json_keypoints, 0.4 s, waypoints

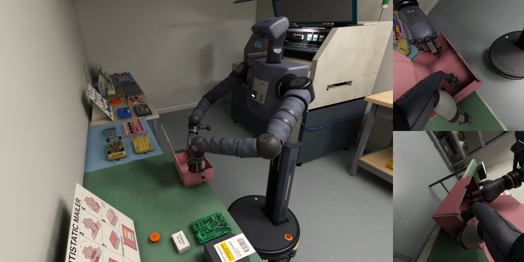R 491 -86 901, 41 -4 -91, 2 100 -3, 3, tips 13 33 123, 21 51 123, 5 51 121, -10 43 56, -22 42 51. L 503 107 898, 4 33 -94, 4 94 33, 81, tips 15 1 125, 23 -92 126, 6 -97 125, -10 -40 66, -22 -39 60. Base. Camera 790 947 1613, -28 -85 -45, -94 34 -5
{"right": {"points": [441.3, -81.4, 1009.8, 490.9, -97.3, 901.0, 491.3, -74.1, 900.3], "thumb": [12.6, 32.6, 122.7], "index": [21.0, 50.7, 123.0], "middle": [5.0, 50.9, 121.1], "ring": [-10.4, 42.8, 55.6], "little": [-22.2, 42.2, 51.0]}, "left": {"points": [498.3, 67.7, 1011.4, 504.8, 154.9, 914.9, 500.3, 59.7, 881.5], "thumb": [15.0, 1.4, 125.0], "index": [23.2, -92.3, 125.7], "middle": [6.3, -96.9, 125.2], "ring": [-10.2, -40.4, 66.0], "little": [-21.7, -38.6, 59.9]}, "base": [0.0, 0.0, 0.000]}

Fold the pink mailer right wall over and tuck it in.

{"right": {"points": [444.5, -81.8, 1009.8, 492.4, -96.5, 900.3, 492.8, -76.6, 899.6], "thumb": [17.4, 58.6, 112.9], "index": [20.5, 40.5, 118.9], "middle": [5.5, 45.1, 118.2], "ring": [-10.5, 43.1, 55.2], "little": [-21.8, 42.3, 51.2]}, "left": {"points": [492.2, 68.0, 1074.9, 497.2, 139.9, 973.3, 494.7, 77.5, 950.8], "thumb": [15.0, -18.8, 124.2], "index": [24.0, -74.2, 125.2], "middle": [6.5, -78.0, 125.0], "ring": [-10.2, -40.3, 65.6], "little": [-21.5, -38.6, 59.9]}}
